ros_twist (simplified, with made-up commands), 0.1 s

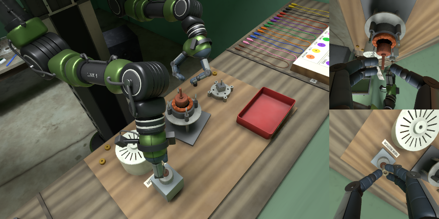R 624 -137 174, -2 2 -100, -75 66 3, 6, tips 0 -12 145, 12 10 146, -12 12 146. L 489 110 202, 18 -69 -70, 97 25 0, 23, tips 0 21 129, 12 -20 130, -12 -20 130. Base. Camera 841 -254 658, -53 39 -75, 69 72 -11

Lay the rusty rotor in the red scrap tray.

right_twist: {linear: {x: -0.005, y: 0.005, z: -0.002}, angular: {x: 0.00, y: 0.00, z: 0.00}}
right_gripper: {position: 0.000}
right_thumb: {thumb_x: 0.000, thumb_y: 0.000, thumb_z: 0.000}
right_index: {index_x: 0.000, index_y: 0.000, index_z: 0.000}
right_middle: {middle_x: 0.000, middle_y: 0.000, middle_z: 0.000}
left_twist: {linear: {x: 0.000, y: 0.000, z: 0.000}, angular: {x: 0.00, y: 0.00, z: 0.00}}
left_gripper: {position: 0.023}
left_thumb: {thumb_x: 0.000, thumb_y: 0.000, thumb_z: 0.000}
left_index: {index_x: 0.000, index_y: 0.000, index_z: 0.000}
left_middle: {middle_x: 0.000, middle_y: 0.000, middle_z: 0.000}
cmd_vel: {linear: {x: 0.000, y: 0.000}, angular: {z: 0.00}}
